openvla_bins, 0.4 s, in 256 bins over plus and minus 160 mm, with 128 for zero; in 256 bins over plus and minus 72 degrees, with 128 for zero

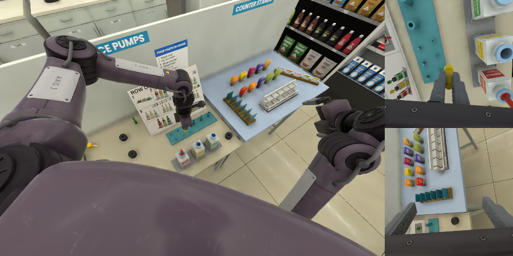R 411 -31 467, 20 -15 97, 44 90 5, 110. L -37 -9 725, 0 50 87, 27 83 -48, 10. Base. Camera 1581, 0 -50 -87

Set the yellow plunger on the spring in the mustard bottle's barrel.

128 128 128 128 128 128 255 157 152 93 128 140 149 0 128 128 128
